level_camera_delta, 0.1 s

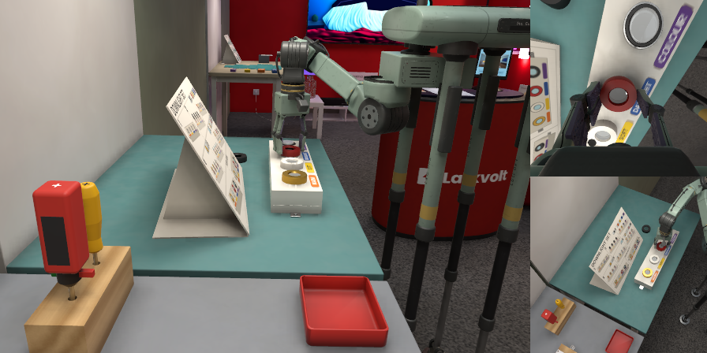R 78 328 1164, 0 100 0, 95 0 32, 58. Base. Camera 413, 1 34 94, 100 -3 0

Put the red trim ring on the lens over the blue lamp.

R500500500500498500493 B500500500
